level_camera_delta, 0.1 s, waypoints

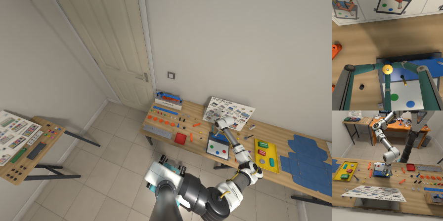R 505 1134 379, 0 100 0, 56 0 -83, 25, tips 0 -19 198, 16 10 199, -16 10 199. Base. Camera 1995, 0 87 50, 100 1 0

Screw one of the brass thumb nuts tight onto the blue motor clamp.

R500495500500457500505t500497500i503502500m497502500 B500500500
